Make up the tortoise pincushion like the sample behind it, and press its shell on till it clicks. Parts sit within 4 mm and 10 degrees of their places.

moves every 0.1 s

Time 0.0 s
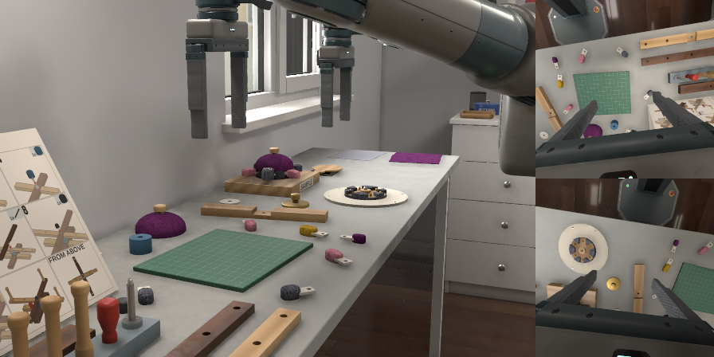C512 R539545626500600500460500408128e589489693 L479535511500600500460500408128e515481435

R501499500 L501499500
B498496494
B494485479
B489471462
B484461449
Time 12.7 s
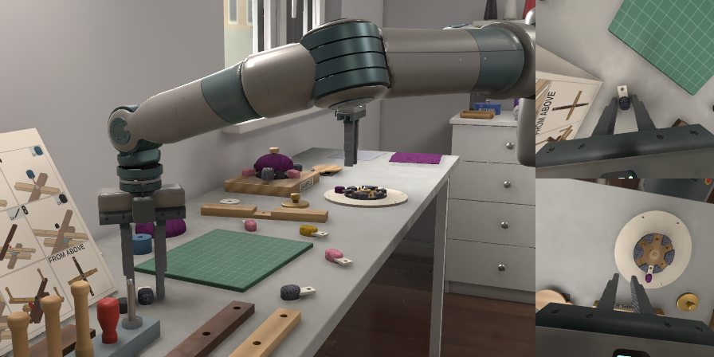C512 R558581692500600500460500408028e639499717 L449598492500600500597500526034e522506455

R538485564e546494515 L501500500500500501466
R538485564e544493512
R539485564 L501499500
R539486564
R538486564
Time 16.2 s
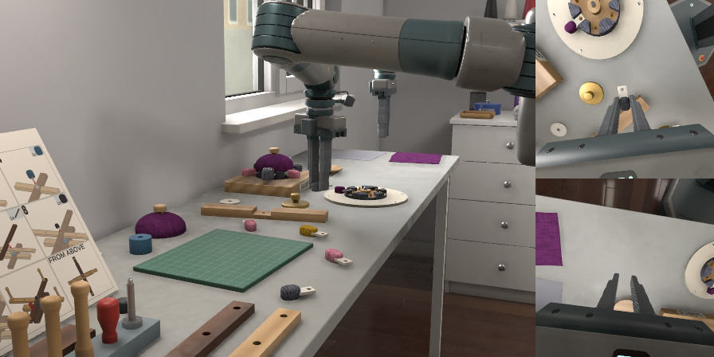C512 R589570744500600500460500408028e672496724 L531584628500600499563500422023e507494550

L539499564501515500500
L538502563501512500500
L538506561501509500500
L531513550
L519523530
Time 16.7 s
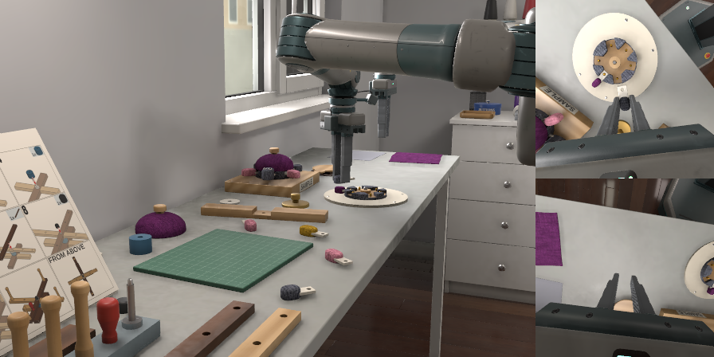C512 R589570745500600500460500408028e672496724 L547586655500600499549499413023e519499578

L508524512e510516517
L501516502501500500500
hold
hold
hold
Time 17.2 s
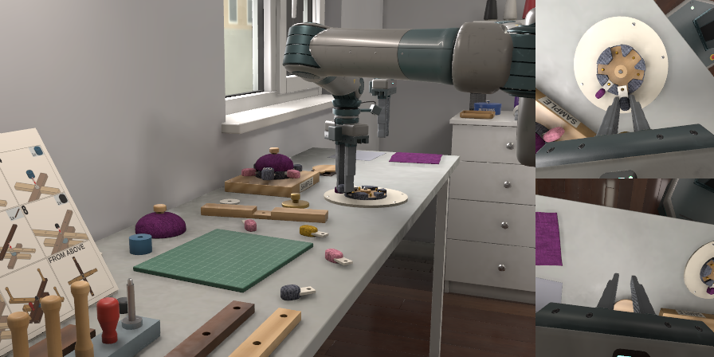C512 R589569744500600500460500408028e672496724 L549593659500600500548500412023e521503581

hold
hold
R500499498 L500500497
R499499497 L499500497
hold
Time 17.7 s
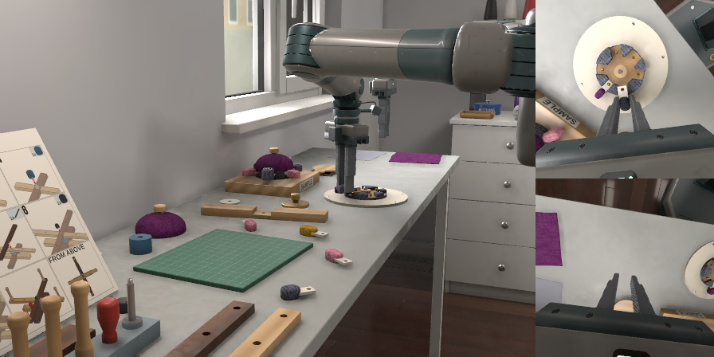C512 R589570744500600500460500408028e672496724 L549593658500600500548500412023e521503581

R500498497
L500499498
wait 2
L500500498500501500500
L500501498
R500499499 L500503498
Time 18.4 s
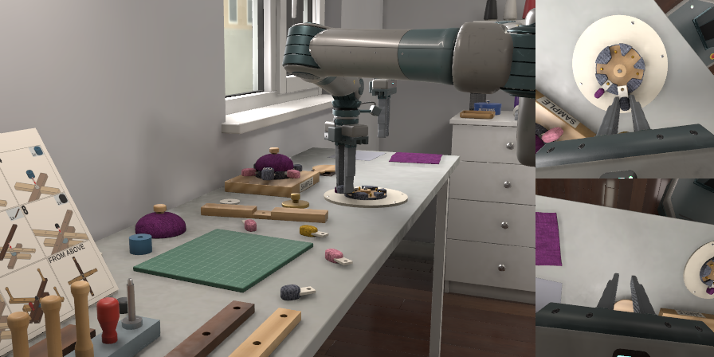C512 R589569744500600500460500408028e672496724 L549593658500600500548500412023e521503581

L500505498
L500508499
L500509499
L500507499
hold
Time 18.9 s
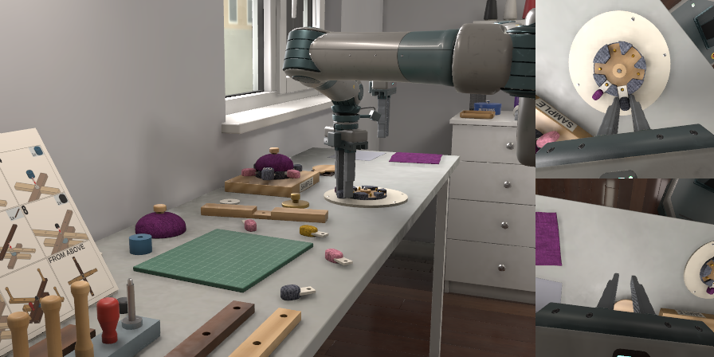C512 R589570744500600500460500408028e672496724 L549597658500600500547500412023e521505581

hold
L500500498500501500513
hold
hold
L501499499
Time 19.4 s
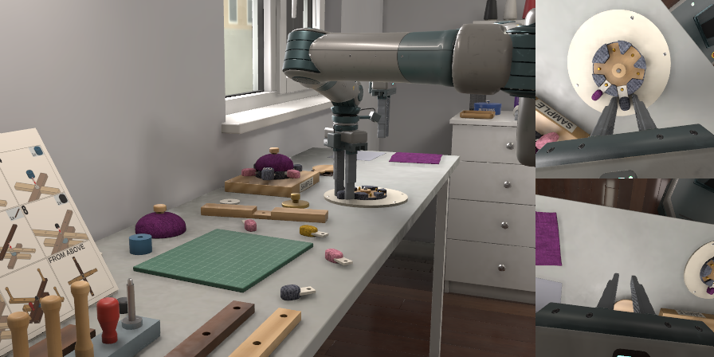C512 R589570744500600500460500408028e672496724 L549597658500600500547500412036e521505581

L501496499
L501484498
L499471494
L494466476
L489470455
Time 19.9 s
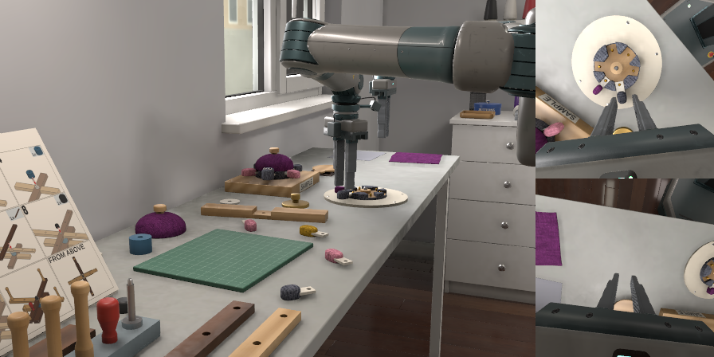C512 R589570744500600500460500408028e672496724 L548588654500600500547500412036e519501578

L485480438
L483489429500501500509e472487440
L482496426e474492436
L482499426e477493433
L483500426499501500500
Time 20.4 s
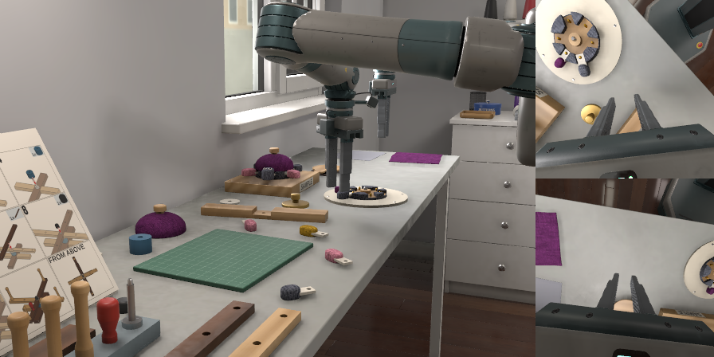C512 R589570744500600500460500408028e672496724 L540585624500600501546501411045e507495552

L483500426499502500500
L483500425
L482500425e492499424
L482500426499501499500e497500424
L482499427499502500500e502500423
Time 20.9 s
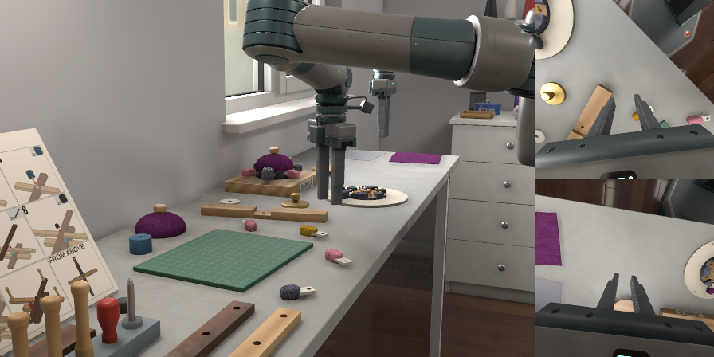C512 R589569744500600500460500408028e672496724 L532585593500600501544501410045e502494520

L483499426499502500500e507504420
L483499426e513505420
L483500426499501500500e518507417
L483500427499501500500e524508419
L483500427499501500500e530510421
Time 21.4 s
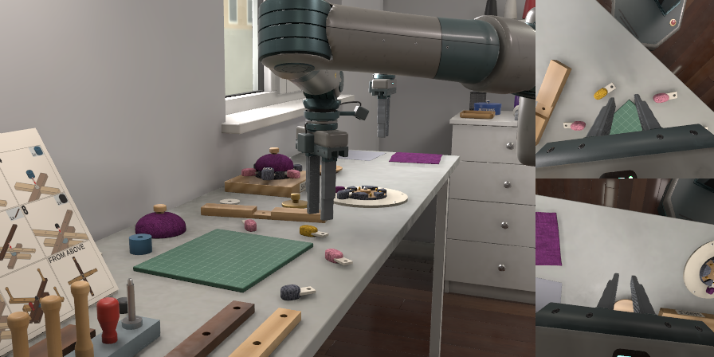C512 R589569744500600500460500408028e672496724 L524585561500600501542501409045e508496483

L483500427499502500500e536513423
L482499427e542515425
L483499426
L483499427499501500500
L483499427
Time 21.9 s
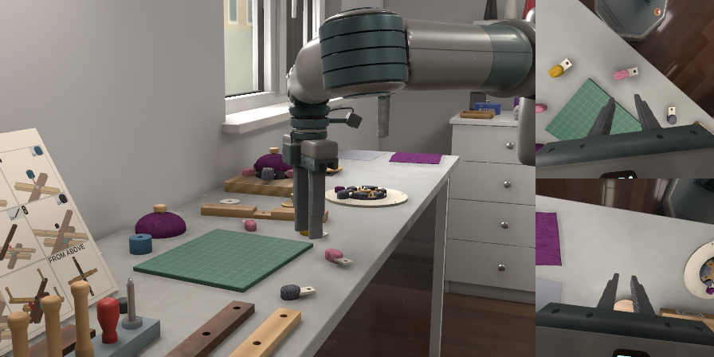C512 R589569744500600500460500408028e672496724 L516585530500600501540501408045e527503449

L483499427499502500500
L483500427
L483501428e553521461
L484504431e548522469
L488511447e535516479
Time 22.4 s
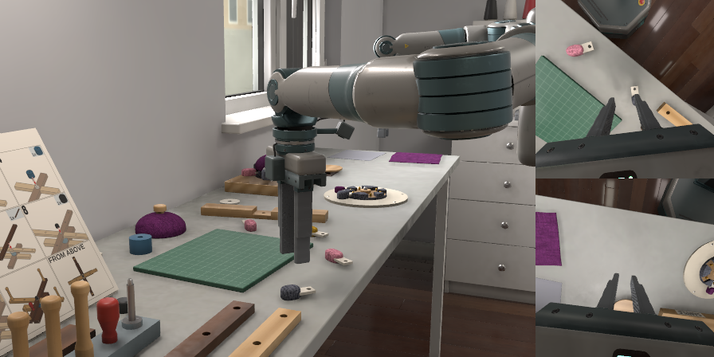C512 R589569744500600500460500408028e672496724 L508586499500600501538501408045e552513429

L492518465
L496516483
hold
hold
hold
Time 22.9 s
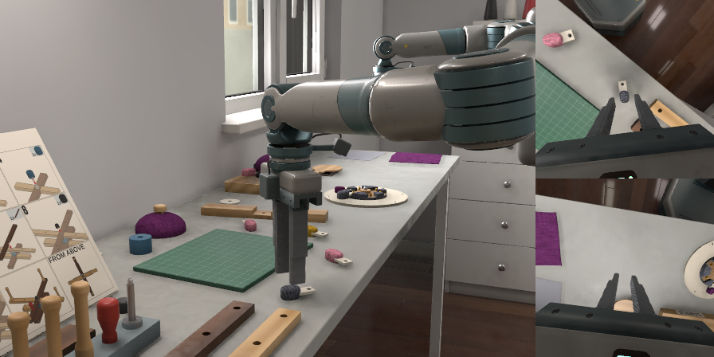C512 R589570744500600500460500408028e671496724 L506591493500600500538500408045e557515425

hold
hold
hold
L501499502
hold
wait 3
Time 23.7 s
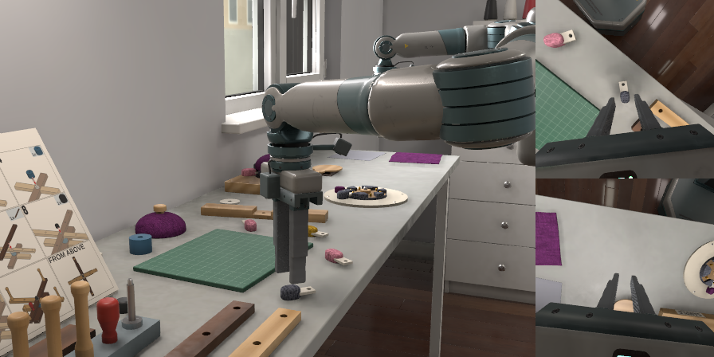C512 R589569744500600500460500408028e671496724 L506591494500600500538500408045e557515426

L501507500
L502515499
L502520499
L501519499
L501513500
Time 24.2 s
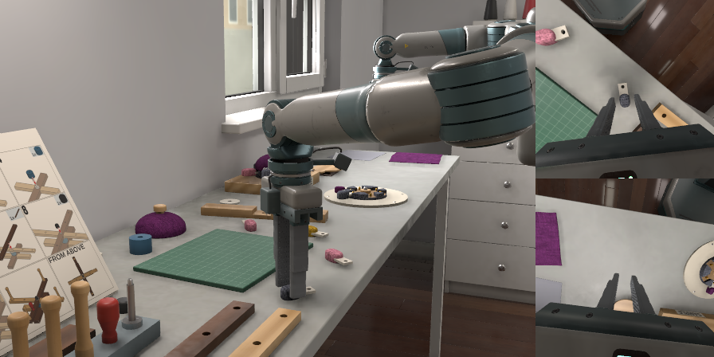C512 R589569744500600500460500408028e671496724 L506597494500600500538500408045e556514426

L501507500
L501502500
L501500500501500500460
L501499500500500500460
L501499500500500500464
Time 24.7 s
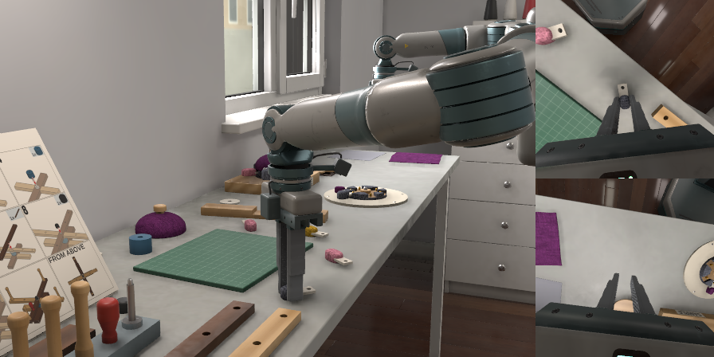C512 R589569744500600500460500408028e671496724 L507599493500600500538500408023e556514426

hold
L501497500
L501484500
L502470504
L507462522500503500500
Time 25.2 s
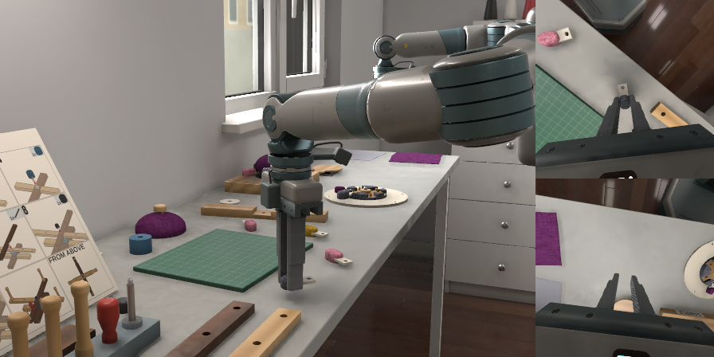C512 R589569744500600500460500408028e671496724 L507593494500600500538500408023e556514426

L513464543500506500500
L517476561500511500500
L519487570500514500500
L520496573500518500500
L521498574501520500500e441478555
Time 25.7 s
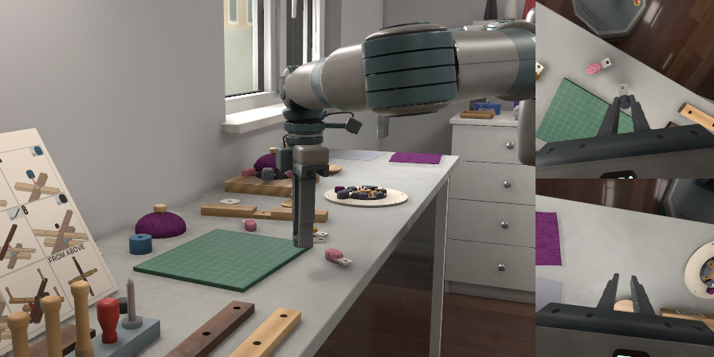C512 R589570744500600500460500408028e671496724 L514585521499600499520499402023e539508438

L522499574501521499500e441476561
L521498574501521499500e443477569
L521499574501522500500e447478575
L521499574501522500500e452481580
L521499574501522500500e458484584
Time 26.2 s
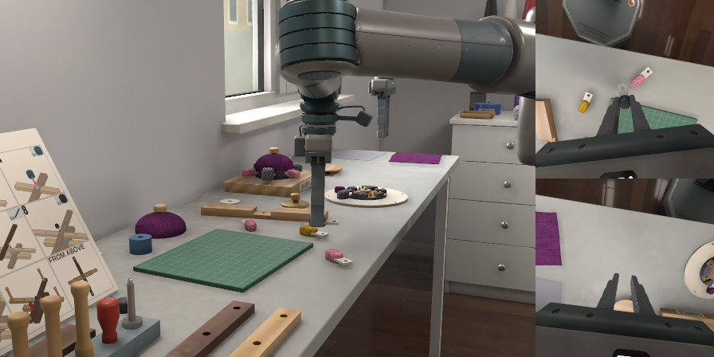C512 R589569744500600500460500408028e672496724 L523585553499600499488499401023e515498468

L521499574501521499500e465487586
L522500573501521500500e472490586
L521499573501521500500e479492586
L521499573501521500500e485496585
L521499574501521500500e491497585
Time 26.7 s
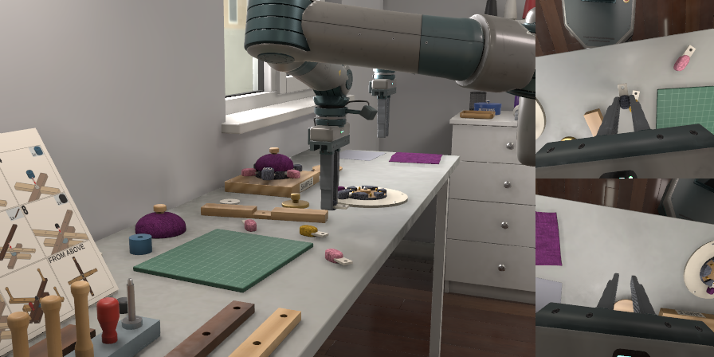C512 R589570744500600500460500408028e672496724 L532585585500600499457499410023e503493506

L521500574501521500500e497499584
L521499574501521500500e502500580
L521499573501521500500e507502577
L521499572501522500500e512502575
L520499572501522500500
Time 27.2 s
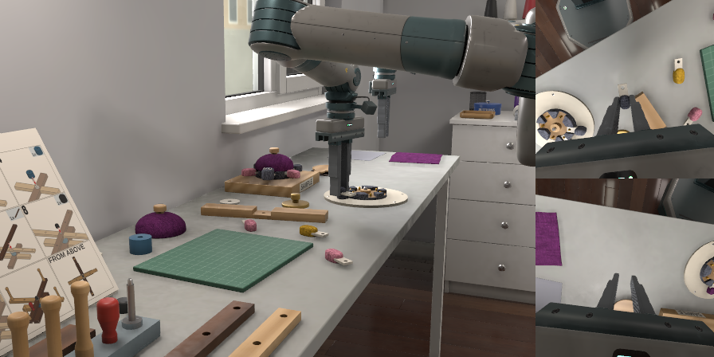C512 R589570744500600500460500408028e672496724 L541585617500600499431499428023e505493541

L520499573501521500500
L520499573501521500500
L520499572501521500500
L520498572501521500500
L520499572501521501500
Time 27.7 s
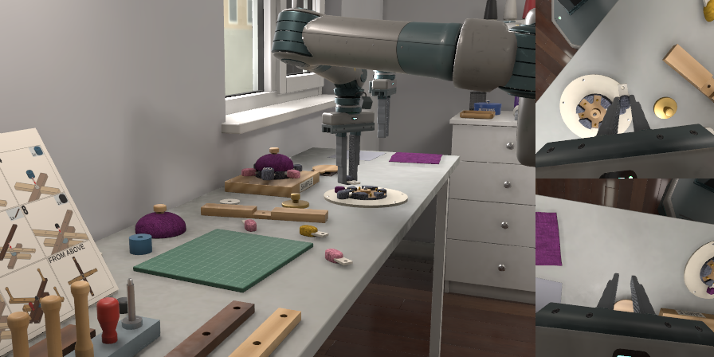C512 R589570744500600500460500408028e672496724 L550585649501600499411500454023e515496571

L520499572501520501500
L520500572501518501500e545513561
L519502571501514500500e550513559
L518506567502509500500e552516555
L512516548502505501500e541521540
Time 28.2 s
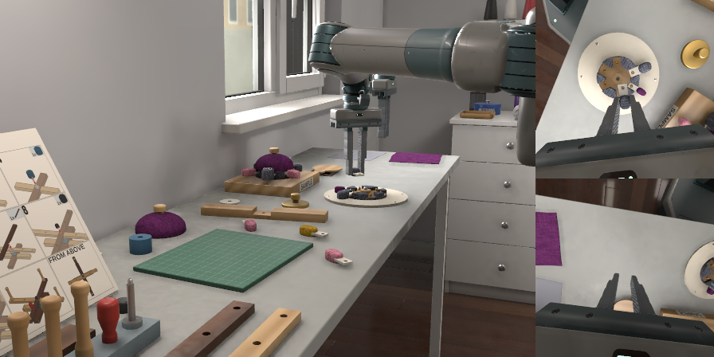C512 R589570744500600500460500408028e672496724 L559586680501600499403500474023e535502598

L506524525
L500521507
hold
L499503498
hold
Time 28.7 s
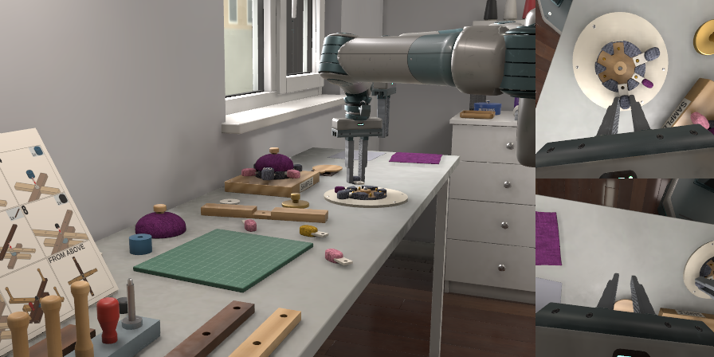C512 R589569744500600500460500408028e672496724 L560593684500600500403500476023e541507603

hold
hold
hold
L499499497
hold
L499499497
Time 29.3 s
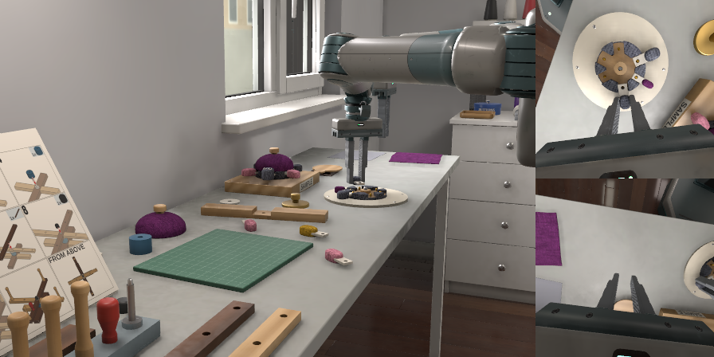C512 R589570744500600500460500408028e672496724 L560593684500600500403500475023e541507603

hold
hold
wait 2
L500500499
L500503499
L500505499
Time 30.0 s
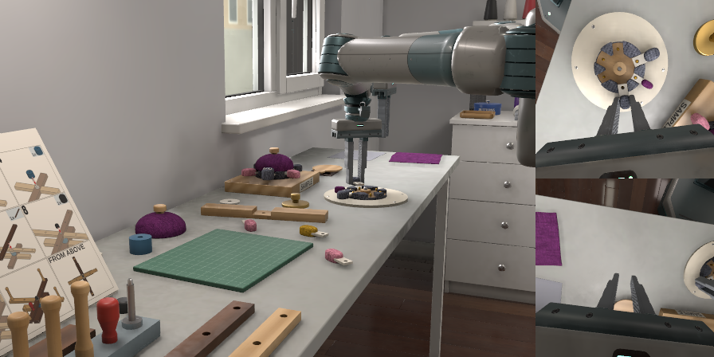C512 R589570744500600500460500408028e672496724 L559594684500600500403500475023e541508602

L501508498
L501509498
L501507498
L500503499
hold
hold
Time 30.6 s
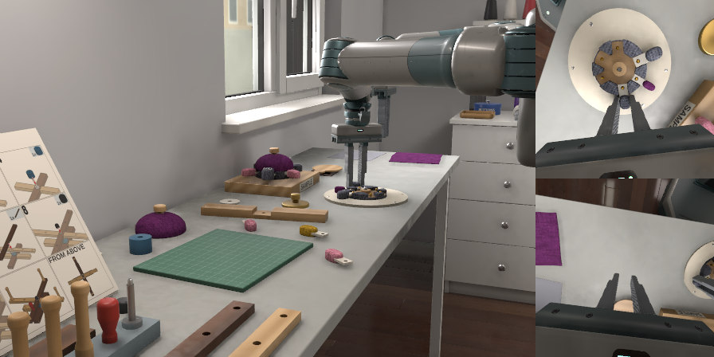C512 R589570744500600500460500408028e672496724 L559597684500600500403500475023e541510603

L500499499500500500513
hold
hold
hold
L501496498
L500484497
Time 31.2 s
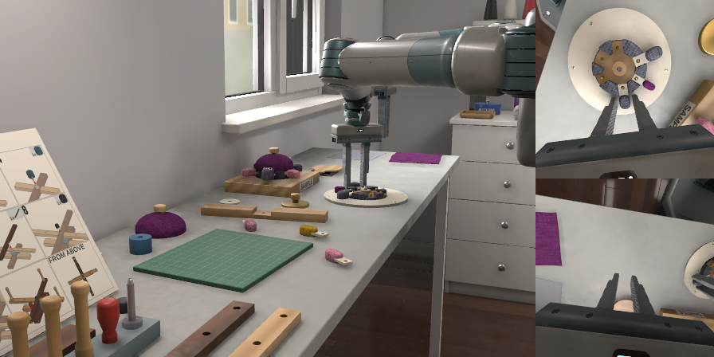C512 R589570744500600500460500408028e672496724 L559597684500600500403500475036e541510603

L499471493
L495466474500499500500
L491469452500498500500
L487480434500497500500
L485489427500497499509
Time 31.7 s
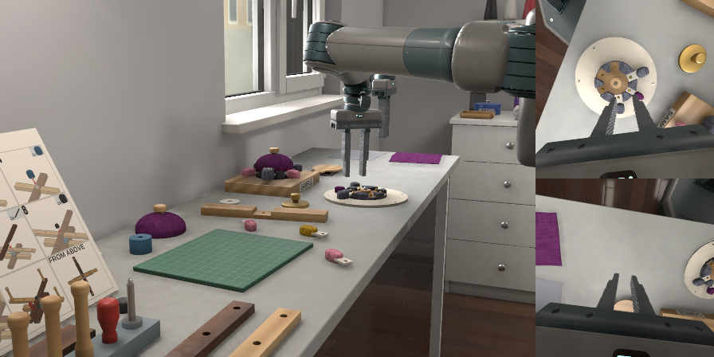C512 R589570744500600500460500408028e672496724 L557585671499600500404499474036e530500592

L485497424500496499500
L485499423499496499500
L486500423499496499500e466492441
L485499422499496500500e470490439
L485500422499495500500e473492437
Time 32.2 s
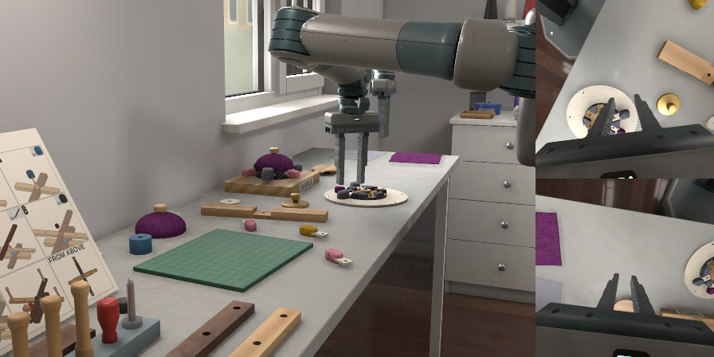C512 R589570744500600500460500408028e672496724 L550584639499600501405500468045e513495565

L486500422499495499500e476496434
L485500423499495499500e479499431
L485500423499496499500e483499429
L485500423499496500500e487500427
L485500422499496500500e492500425
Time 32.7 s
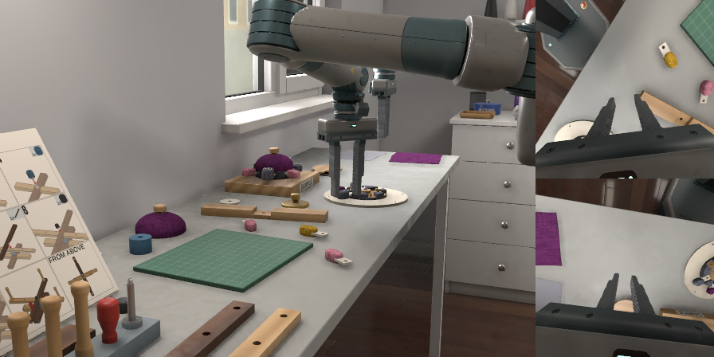C512 R589570744500600500460500408028e672496724 L543585607500600501408500462045e503493535

L485500423499496500500e496501421
L485500423499495500500e502502420
L485500423499495500500e507504415
L486500423499495500500e513506412
L486499423499496500500e521508413
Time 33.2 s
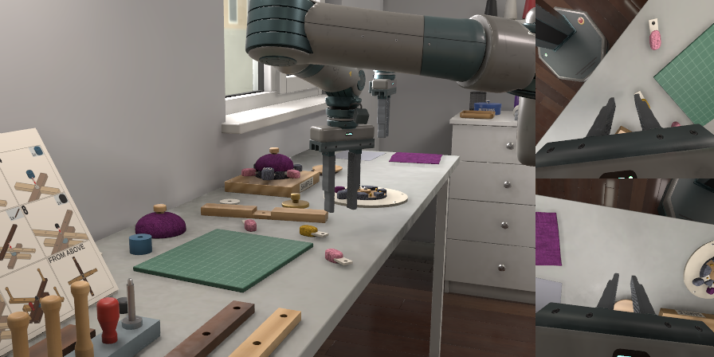C512 R589569744500600500460500408028e672496724 L536585574500600501410500455045e504494498

L486500424499496500500e528510411
L486501425499497500500e535514413
L486504429499497500500e540516417
L490512444
L493519462
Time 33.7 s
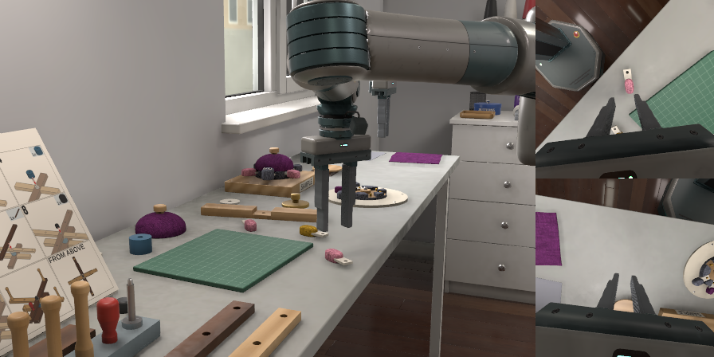C512 R589569744500600500460500408028e672496724 L530586543500600501413500451045e519500461

L497515482
L499508493
L500502498
hold
hold
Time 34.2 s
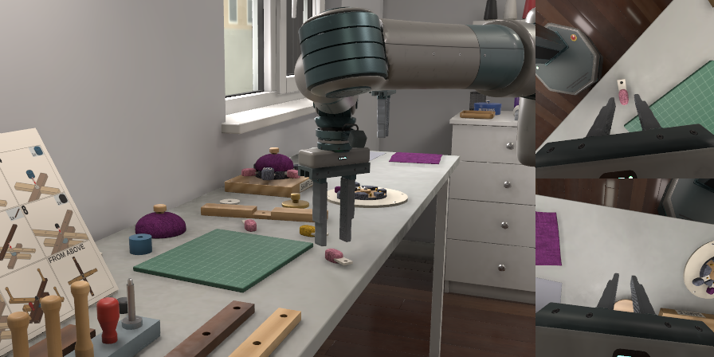C512 R589570744500600500460500408028e672496724 L528590539500600500413500451045e522503456

hold
hold
L501499501
L501500502
hold
hold
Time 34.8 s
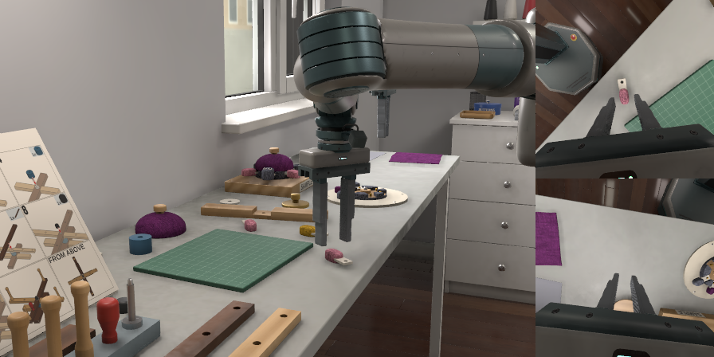C512 R589569744500600500460500408028e672496724 L529591539500600500413500451045e521503457

hold
L502507498
L503515498
L503520498
L502519499
L501513499
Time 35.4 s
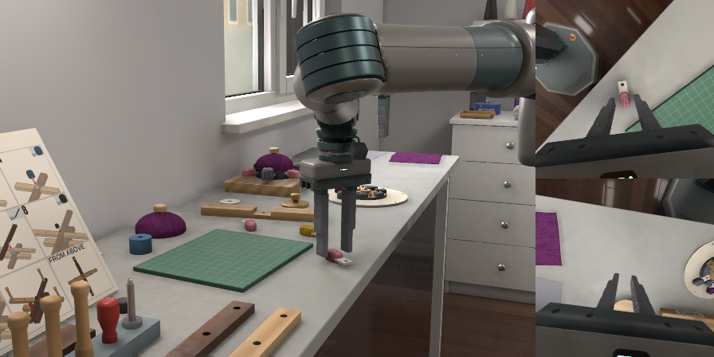C512 R589569744500600500460500408028e672496724 L529597539500600500413500451045e521505458

L501507500
L501503500
L501501500500500500460
L501500499500500500460
L500499499500500500464
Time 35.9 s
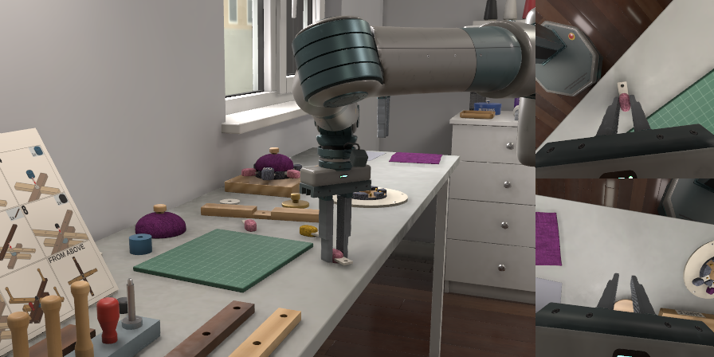C512 R589569744500600500460500408028e672496724 L529599539500600500413500451022e520506458

hold
L501496500
L501484501
L502471504500499500500
L508464520500490500500e488483518
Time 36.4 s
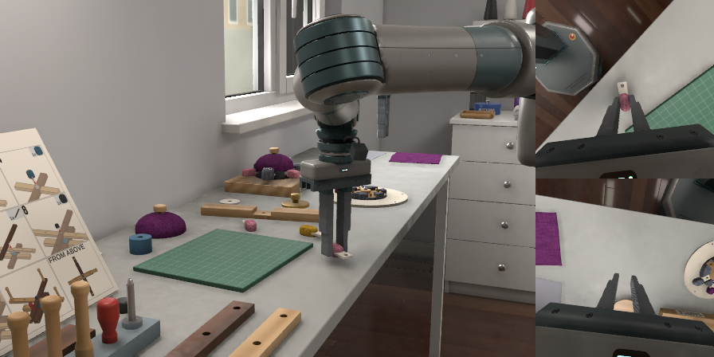C512 R589569744500600500460500408028e672496724 L529594539500600500413500451022e521504458

L514465539500478500500e474478543
L519475553500466500500e464477565
L520486559500458500500e464483574
L522495560501453500500e468489577
L522499560501450500500e474495580
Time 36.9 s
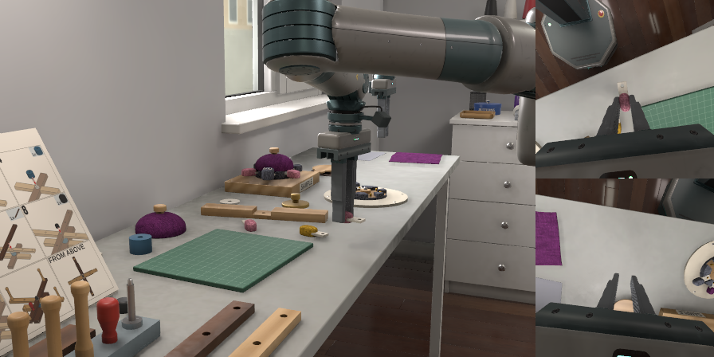C512 R589570744500600500460500408028e672496724 L536585560499600499446499416022e508496483

L523499561501448500500e479497581
L523499564501446500500e484499582
L524499566502445500500e490500581
L525500568502443500500e496501582
L525499569502442500500
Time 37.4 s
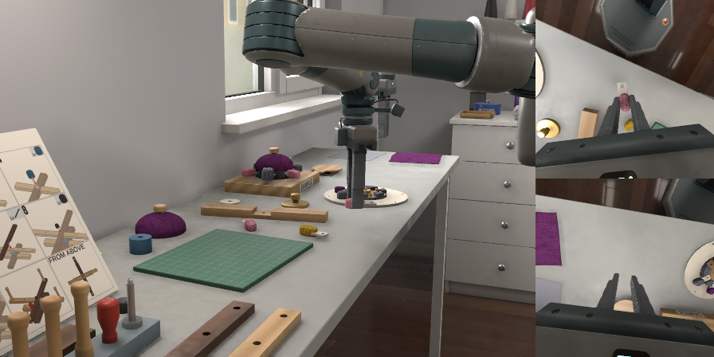C512 R589570744500600500460500408028e672496724 L546585588500600499523499403022e502495520

L525499570501441500500
L526499570501441500500
L525499570501441500500e515504573
L525499569502441500500e520502570
L524499570502441501500
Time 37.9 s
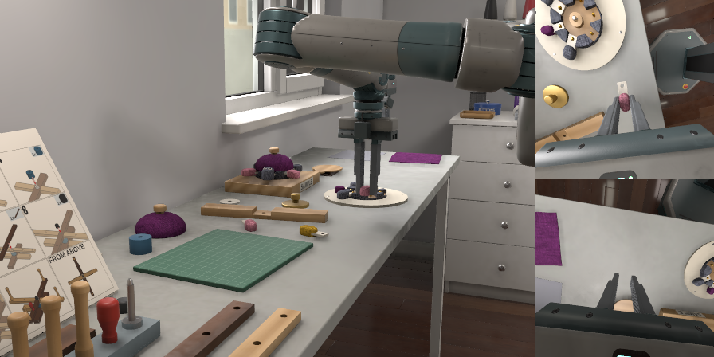C512 R589570744500600500460500408028e672496724 L557585619500600499590499456022e508496554

L525500569501444501500
L524503568501455500500
L521509561501468500500
L514519540502482500500
L506525519
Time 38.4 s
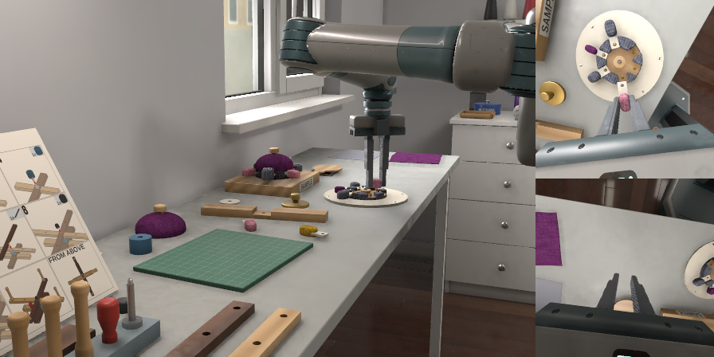C512 R589570744500600500460500408028e672496724 L567588646500600499599500516022e520501579

L501519504
L499510499
hold
hold
hold
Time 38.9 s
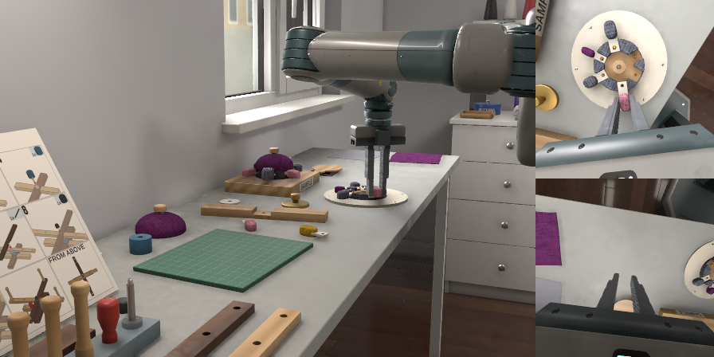C512 R589570744500600500460500408028e672496724 L567593648500600500598500518022e520504580

hold
hold
L499498498
hold
L500499498
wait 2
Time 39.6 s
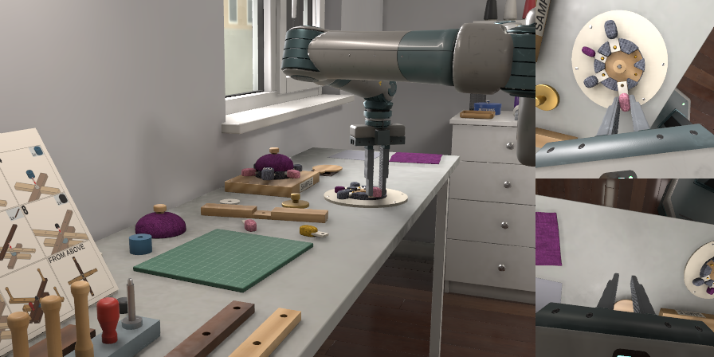C512 R589570744500600500460500408028e672496724 L567593647500600500598500518022e520504580

hold
L501501498500499500500
L501503499
L501505499
L500508499
L500509498
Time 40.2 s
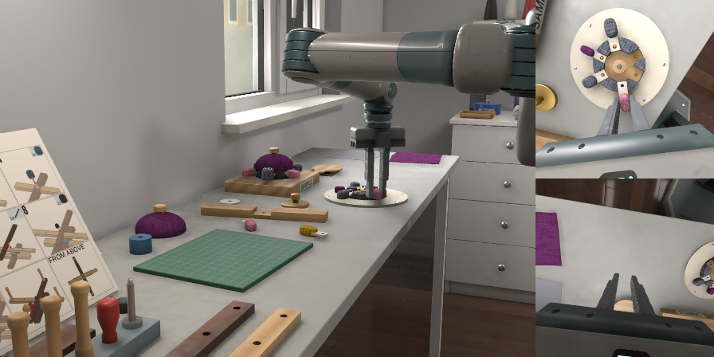C512 R589570744500600500460500408028e672496724 L567595647500600500598500519022e520505580

L500507498
hold
hold
hold
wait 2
L500499499500500500513
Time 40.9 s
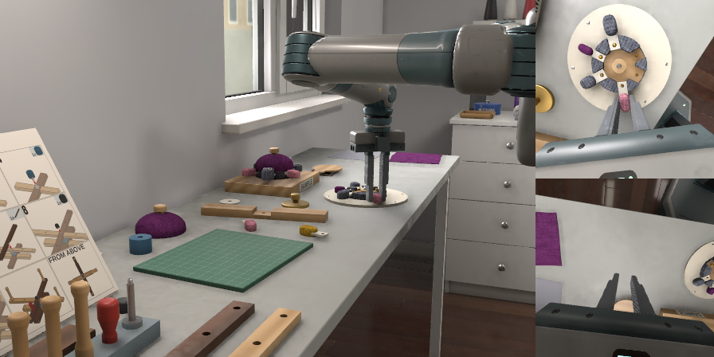C512 R589570744500600500460500408028e672496724 L567597647500600500598500519022e520507580

hold
hold
hold
L500491498
L499477498
L488467491500501501500
